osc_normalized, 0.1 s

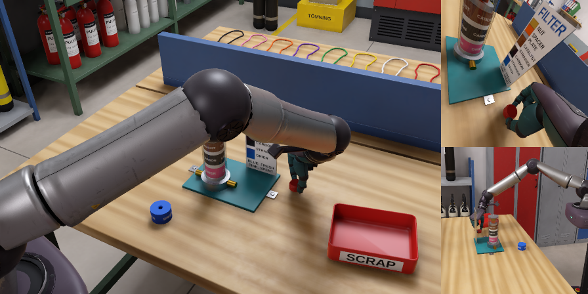R 704 -61 33, -1 0 -100, 59 81 -1, 14, tips 15 27 124, 15 66 125, 6 45 62, -10 42 56, -22 42 51. Base. Camera -23 -532 762, 58 57 -59, 68 -73 -5

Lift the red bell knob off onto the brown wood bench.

[0.000, 0.001, -0.014, 0.000, 0.000, 0.000, 0.99, 0.000, 0.000, 0.000, 0.000, 0.000, 0.000, 0.000, 0.000, 0.000, 0.000, 0.000, 0.000, 0.000, 0.000, 0.000, 0.000, 0.000, 0.000]
